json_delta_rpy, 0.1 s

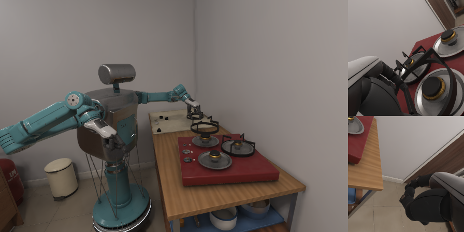R 403 -440 233, 0 0 -100, 99 -17 0, 0, tips 32 78 95, 29 110 121, 5 40 64. L 606 130 203, 16 -6 -98, -93 34 -17, 30, tips 14 -17 124, 14 -79 125, 6 -45 63. Base. Camera 817 -869 529, -33 90 -29, 94 33 -5

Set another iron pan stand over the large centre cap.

{"left": {"position": {"x": 2.3, "y": -7.5, "z": -4.3}, "rotation": {"roll": 0.1, "pitch": 0.2, "yaw": -1.1}, "grip": 0.16}}
